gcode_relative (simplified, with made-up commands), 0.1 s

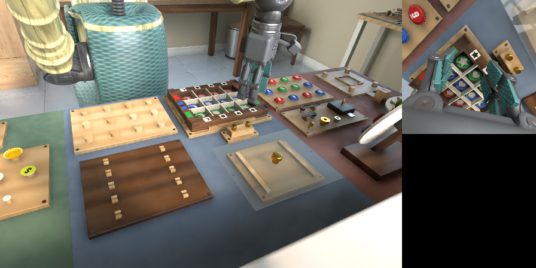R 569 235 74, 0 0 -100, 56 -83 0, 58. Camera 1049 -156 381, -70 37 -61, 41 91 7

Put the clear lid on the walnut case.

G91 G1 X21.8 Y-6.5 Z-0.2 A0.2 B-0.1 C-4.4 S35.2
